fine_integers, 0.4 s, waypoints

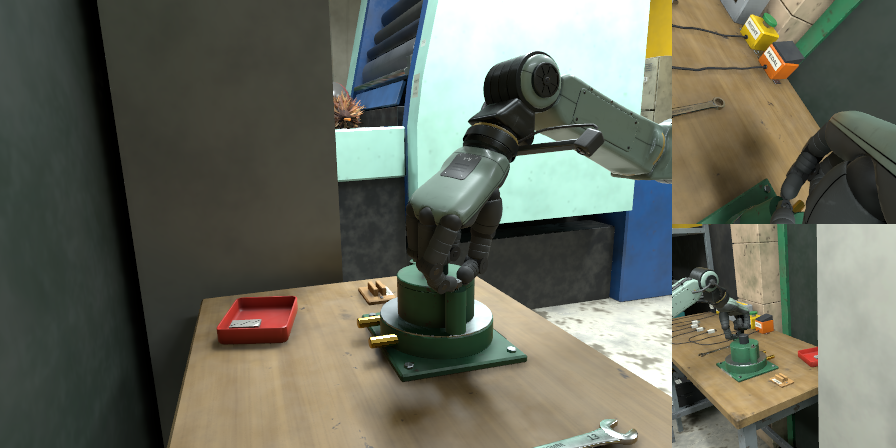R 690 155 915, 5 -10 -99, 87 49 0, 2, tips 22 40 128, 24 71 130, 8 52 80, -13 49 71. Camera 896 643 1110, -14 -97 -21, -99 15 -5
69015,15497,91501,15381,26254,-908,236,2238,4027,12838,2428,7100,13050,791,5245,7993,-1340,4938,7137

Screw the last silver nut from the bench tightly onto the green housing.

69147,15579,91527,9927,28775,-471,0,2287,4664,12654,2527,6565,12846,795,5272,8359,-1343,4845,7388
